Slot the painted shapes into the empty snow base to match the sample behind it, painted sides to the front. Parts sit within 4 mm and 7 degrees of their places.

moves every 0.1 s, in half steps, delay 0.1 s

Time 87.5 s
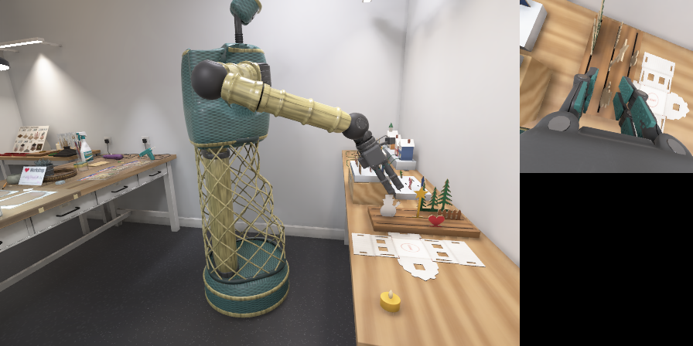C516 R606575467552584487477500403038e462485470

hold
hold
hold
R498498507
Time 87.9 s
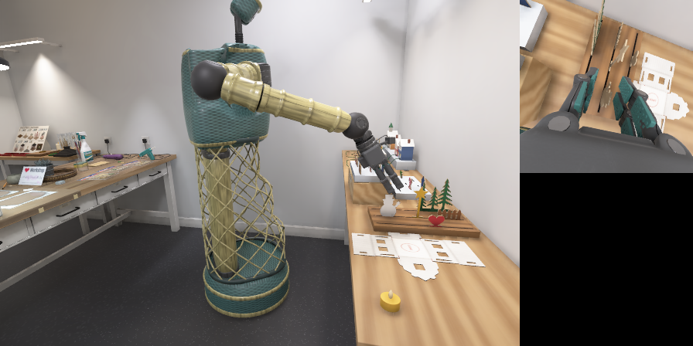C516 R606575467552584487477500403038e462484470

R498496507
hold
hold
hold
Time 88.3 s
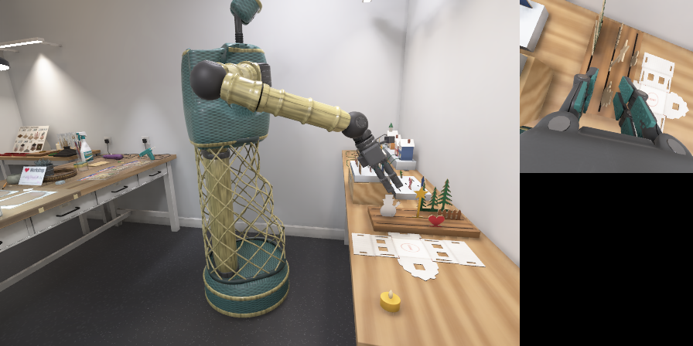C516 R606574467552584487477500403038e461484470

hold
hold
hold
hold
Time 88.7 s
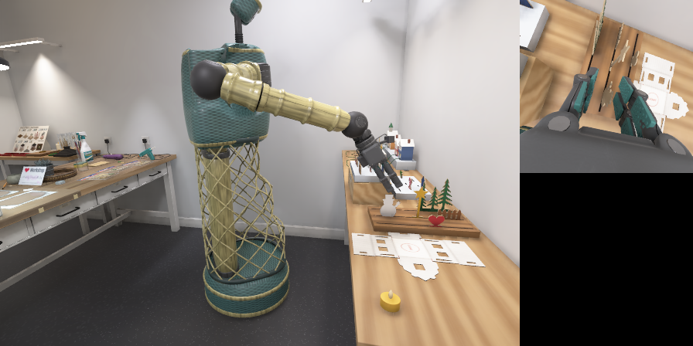C516 R606574468552584487477500403038e462484470

R500502500
R500504497
R500504497
hold
